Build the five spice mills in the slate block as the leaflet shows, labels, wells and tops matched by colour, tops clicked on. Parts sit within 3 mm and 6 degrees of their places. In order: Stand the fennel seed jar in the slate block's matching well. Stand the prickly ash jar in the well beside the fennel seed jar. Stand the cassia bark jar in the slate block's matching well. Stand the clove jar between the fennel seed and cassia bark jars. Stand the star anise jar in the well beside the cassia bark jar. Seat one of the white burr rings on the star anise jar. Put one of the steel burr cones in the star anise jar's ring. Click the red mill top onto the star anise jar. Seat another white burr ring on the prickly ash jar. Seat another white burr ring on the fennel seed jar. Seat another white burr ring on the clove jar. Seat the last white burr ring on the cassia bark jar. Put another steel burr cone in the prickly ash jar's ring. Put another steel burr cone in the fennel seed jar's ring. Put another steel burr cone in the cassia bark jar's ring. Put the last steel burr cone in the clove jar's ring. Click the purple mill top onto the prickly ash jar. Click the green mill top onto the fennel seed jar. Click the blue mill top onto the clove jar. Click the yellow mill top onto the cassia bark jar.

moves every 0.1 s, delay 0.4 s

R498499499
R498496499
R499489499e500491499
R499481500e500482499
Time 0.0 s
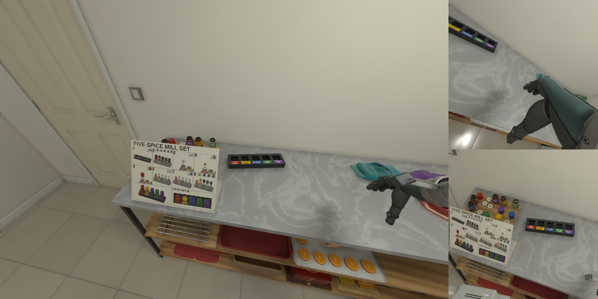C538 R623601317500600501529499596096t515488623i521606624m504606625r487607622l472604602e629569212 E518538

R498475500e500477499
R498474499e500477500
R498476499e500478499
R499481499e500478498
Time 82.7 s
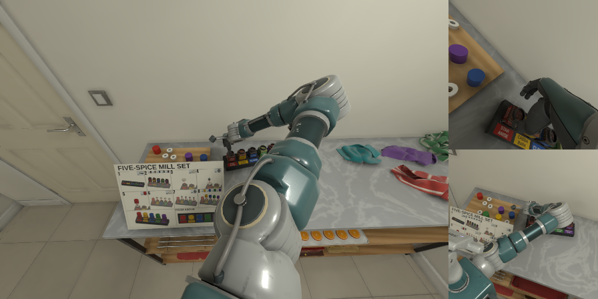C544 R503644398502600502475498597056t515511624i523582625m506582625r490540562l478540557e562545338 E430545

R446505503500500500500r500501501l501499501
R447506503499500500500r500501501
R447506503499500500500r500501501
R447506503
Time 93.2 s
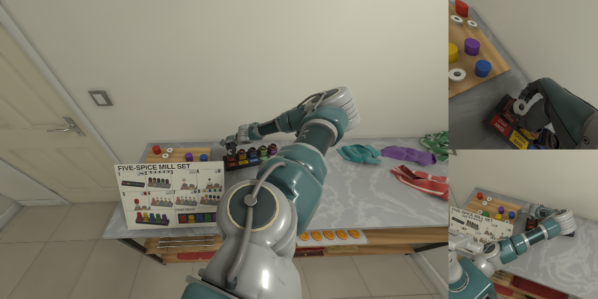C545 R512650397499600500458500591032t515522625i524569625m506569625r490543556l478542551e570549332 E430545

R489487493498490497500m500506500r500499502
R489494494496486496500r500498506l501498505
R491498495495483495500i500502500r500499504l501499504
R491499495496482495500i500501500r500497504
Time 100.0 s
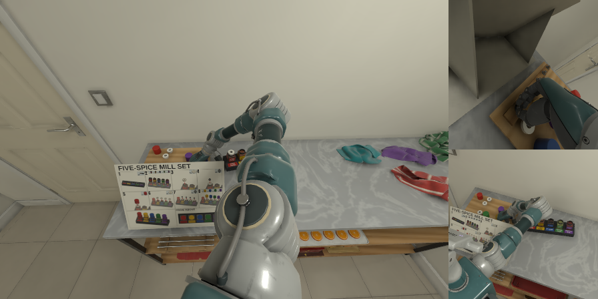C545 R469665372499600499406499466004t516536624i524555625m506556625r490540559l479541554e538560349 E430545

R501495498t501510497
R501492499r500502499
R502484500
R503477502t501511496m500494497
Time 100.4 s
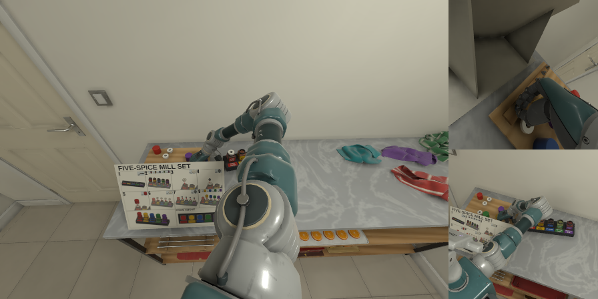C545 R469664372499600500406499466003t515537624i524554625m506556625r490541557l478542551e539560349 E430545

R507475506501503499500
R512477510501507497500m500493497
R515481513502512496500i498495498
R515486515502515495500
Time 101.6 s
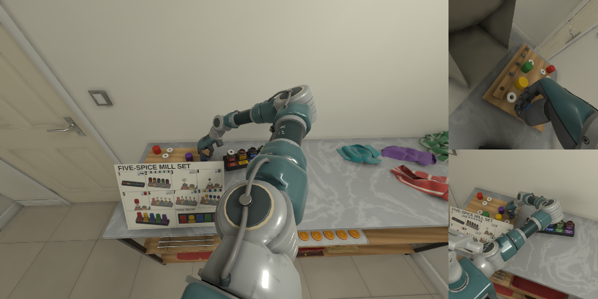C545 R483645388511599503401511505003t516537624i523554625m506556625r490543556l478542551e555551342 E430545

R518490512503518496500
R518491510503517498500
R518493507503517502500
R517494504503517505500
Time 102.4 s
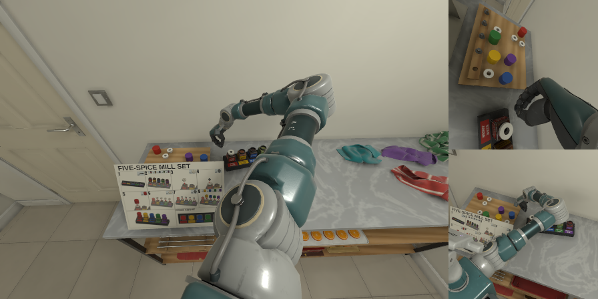C545 R500636401520598501419516556003t516537624i523554625m506556625r490543556l478542551e561542338 E430545

R511500494504517506500
R508500494503517507500
R506500495503518507500
R507501496503517507500
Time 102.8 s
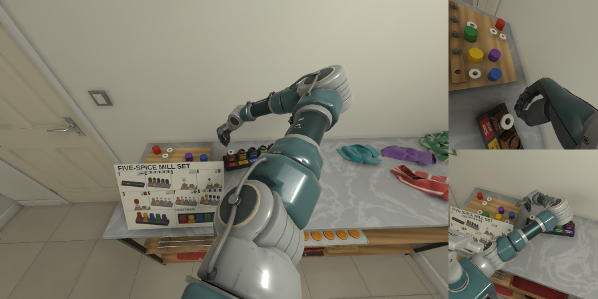C545 R506636400511599502435506576003t516537624i523554625m506556625r490543556l478542551e564536335 E430545

R510505495502510504500
R511509494501504501500
R507507495
R502502497500500500500
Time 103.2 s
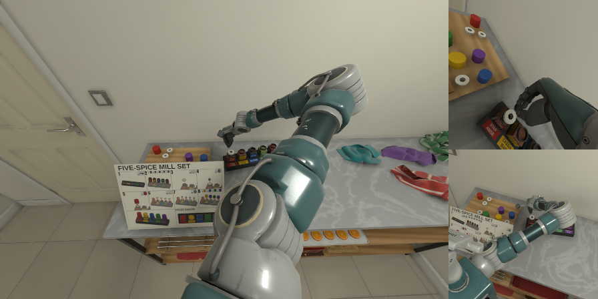C545 R509636399502600503453498588003t516537624i523554625m506556625r490543556l478542551e571540330 E430545

hold
R499499499
R499500499
R499503498
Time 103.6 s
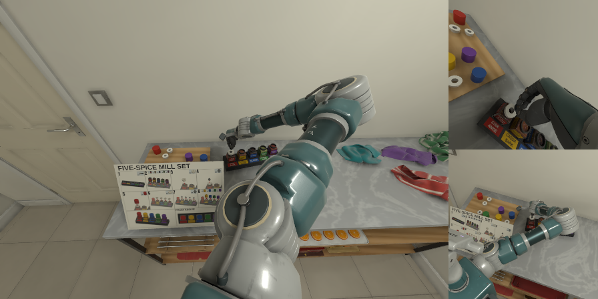C544 R513639397500600504459496591003t516537624i523554625m506556625r490543556l478542551e573541329 E430545

R499506498
R499507498t500510496i499495498e497507504
R499507499e497507504
R499506499e498506503
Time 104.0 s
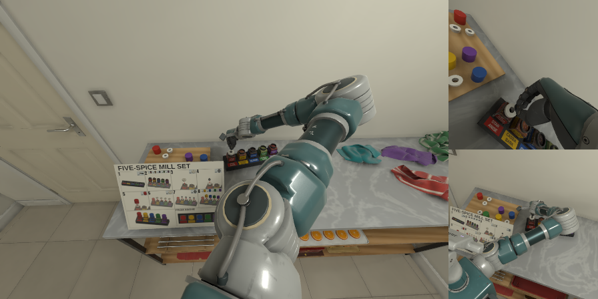C544 R513640397500600504459496591003t516537624i523554625m506556625r490543556l478542551e573542329 E430545

R499505499e498506503
R499505499
R499505499
R500505498
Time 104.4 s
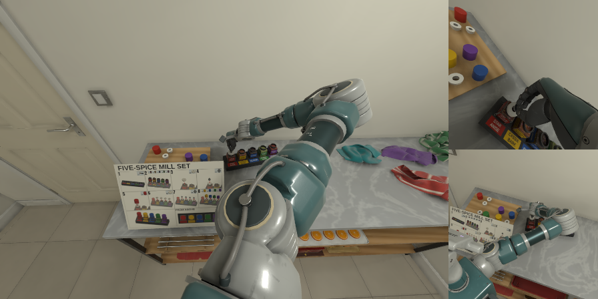C545 R512642397500600504459496591003t516537623i524554625m506555625r490543556l478542551e572544330 E430545

R500504498
hold
R499501499
hold
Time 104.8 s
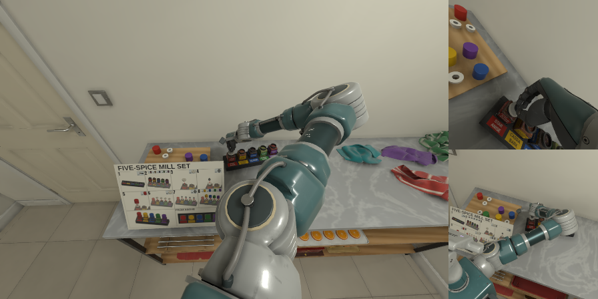C545 R512645397500600504458496591003t516537623i524554625m506555625r490543556l478542551e572546330 E430545

hold
hold
hold
hold
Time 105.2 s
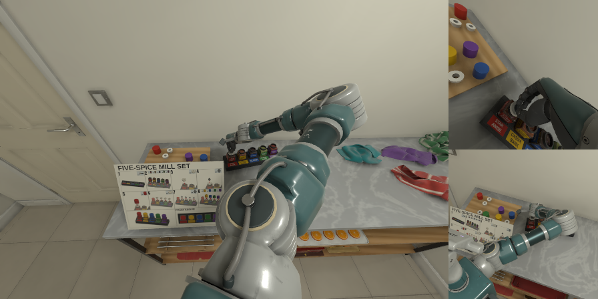C544 R512646397500600504459496591003t516536623i523554625m506555625r490543556l478542551e572546331 E430545

hold
R499500499
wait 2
Rt500505498i500498499m500496498
Rt500501500i500500501m500499500
R499499499t500499500i500501500m500501500
R499497499t500499500i500502500m500502500
R497489499t500498500i500502500m500503500
R492480501499500500500t500498500i500503500m500503500
R478481507499498500500t500491500i500511500m500510500r500499504l501498502
R463489513499495500500t500486500i500516500m500514500l500499503
R452500517499495500500t500482500i500518500m500517500r500498507l500498505
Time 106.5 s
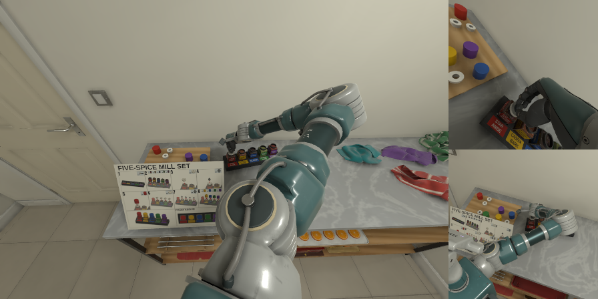C545 R512644397500600504459496591008t516534624i524556625m506558625r490543556l478542551e572545330 E430545

R449507519500495500500t500486500i500515500m500514500l500499504
R449510519500494499500t500492500r499500503
R451511518500493499500m500504500r500500502l500500502
R451512517499493500500r500500502
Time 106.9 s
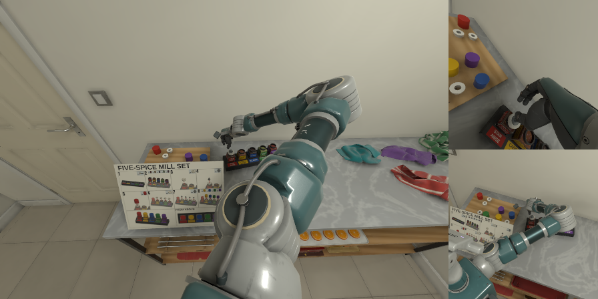C544 R501638402500600503455497589032t515523624i524570625m506570625r490542560l478541554e563544337 E430545

R451513517499494500500l500500502
R451513517500494500500
R452513517500494500500l501500501
R456512516500494500500r500499501
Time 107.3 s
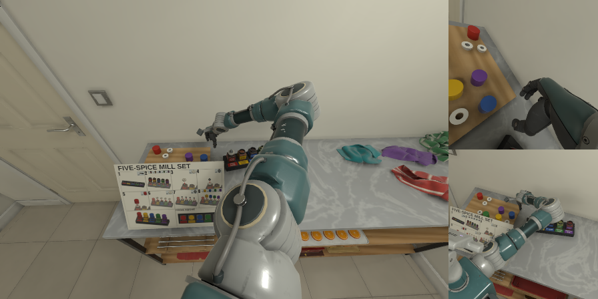C545 R479643409501600502447499585054t515512624i524581625m506581625r490541564l478540558e547553346 E430545

R462511513500494500500e454521504
R473512509e462517501
R483511505e472514499
R494507501
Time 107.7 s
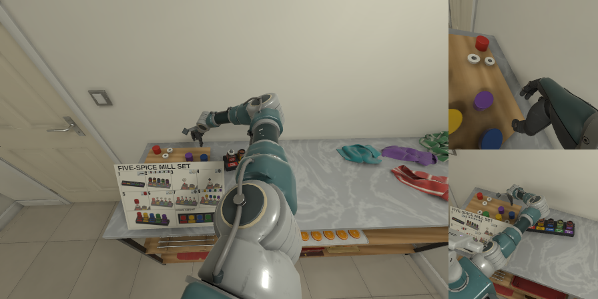C545 R458649417501600500439501579054t515512624i524581625m506581625r490541566l479540559e528565350 E430545

hold
hold
hold
hold
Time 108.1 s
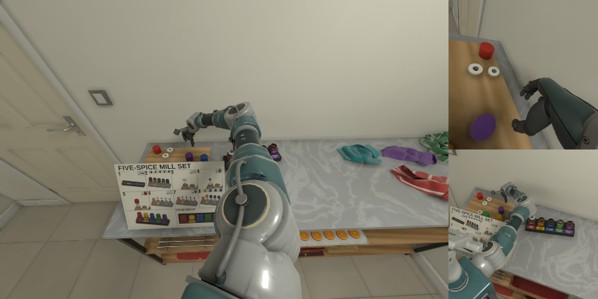C545 R448655421501600500436501577054t515512624i524581625m506581625r490540566l479540559e517570350 E430545

hold
R500498497
R501497496
hold
hold
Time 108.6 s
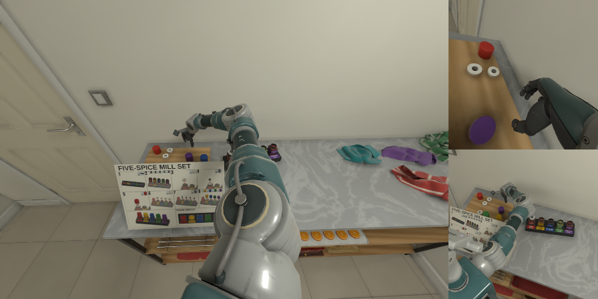C545 R448655421501600500436500577054t515512624i524581625m506581625r490540566l479540559e517570350 E430545

hold
B501500500
B505502500
B514506500
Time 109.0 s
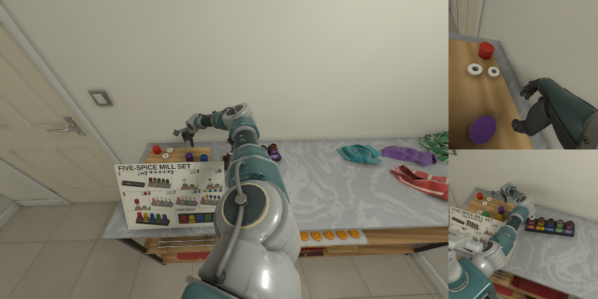C545 R448655421501600500436500577054t515512624i524581625m506581625r490540566l479540559e517570350 E430545

B525510500
R497499497 B534514500
B541517500
B546519500
B550520500
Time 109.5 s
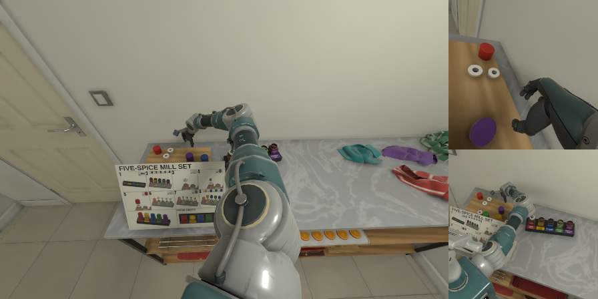C545 R447654421500600500436500577054t515512624i524581625m506581625r490540566l479540559e515570350 E430545

B550520500
B548519500
B544518500
B539516499
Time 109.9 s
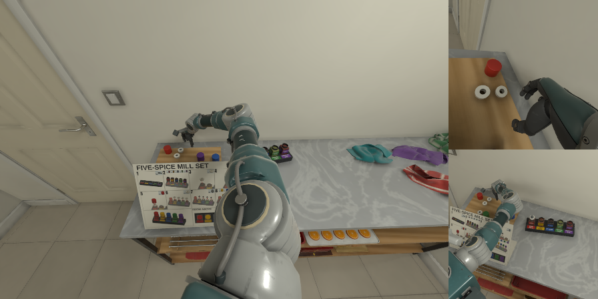C545 R447655421501600500436500577054t515512624i524581625m506581625r490540566l479540559e513570350 E430545

B532513499
B523509500
B512505500
hold
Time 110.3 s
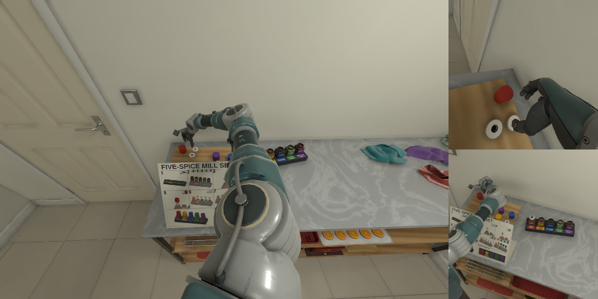C545 R448655421501600500436500577054t515512624i524581625m506581625r490540566l479540559e516569350 E430545

hold
hold
hold
R497499497500499500500
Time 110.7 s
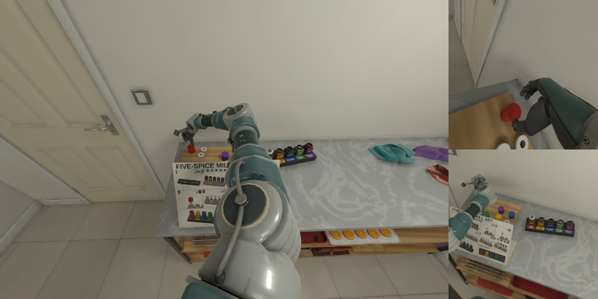C545 R449655421501600500436500577054t515512624i524581625m506581625r490540566l479540559e519569350 E430545

hold
hold
hold
R502508494500500501500
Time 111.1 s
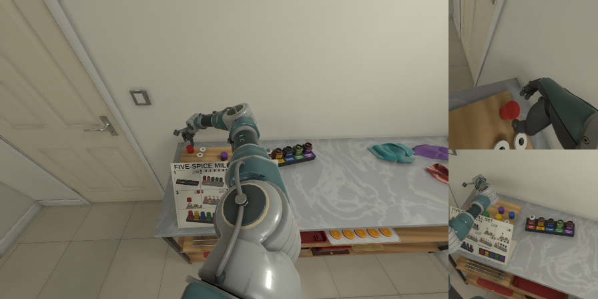C545 R448655421501600500436500577054t515512624i524581625m506581625r490540566l479540559e517570350 E430545

R503518491501500502500
R503522492
R501519495
R500511497
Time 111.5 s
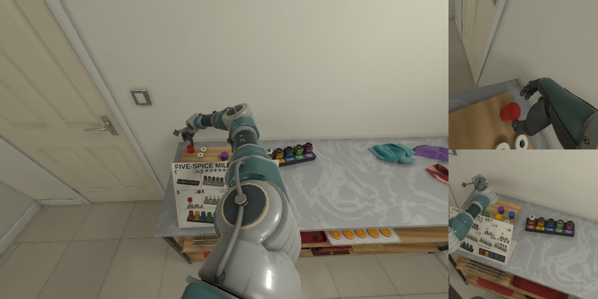C545 R448656421500600500435500576054t515512624i524581625m506581625r490540566l479540559e517570350 E430545

hold
hold
hold
R501498497
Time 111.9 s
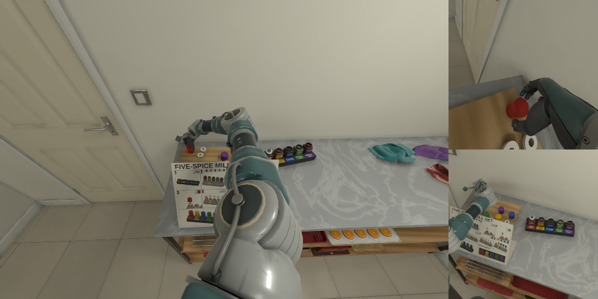C545 R448664419499600501435499576054t515512624i524581625m506581625r490540566l479540559e515574349 E430545

hold
R501498496
hold
hold
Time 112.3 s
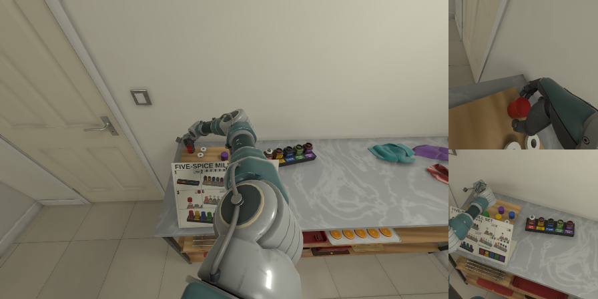C545 R448664420499600501435499576054t515512624i524581625m506581625r490540566l479540559e515574350 E430545

R501498497
hold
Rt500503500i500497500m500497500
R501499497t500506500i500495500m500495500
Ri500495500m500495500
R500499497t500504500i500495500m500495500
R500499497t500504500i500495500m500495500
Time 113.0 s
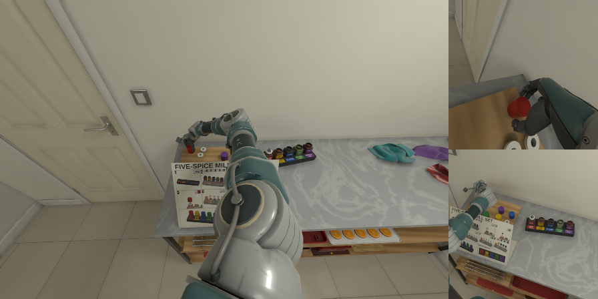C545 R449664419499600501435499576054t515512624i524581625m506581625r490540566l479540559e515574350 E430545

Ri500495500m500495500
Rt500499500i500499500m500499500
Rt501517497i499492498m500493497r500501498l500500499
R501498497t503535490i498484496m499485495r500500497l500500497
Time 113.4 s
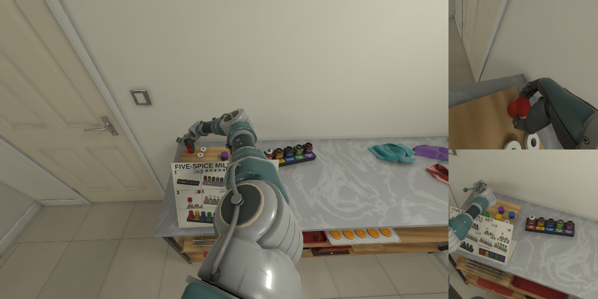C545 R448664420499600501435499576042t515518624i524575625m506575625r490540566l479540559e515574350 E430545

Rt505546481i497477493m499479491r500500497
R501497497500500500500r500500497l501500498
R501496497t505545481i497475492m499477491r500500497l501501498
R500495497r500500497l501501498
R500493497r500500497l500500498
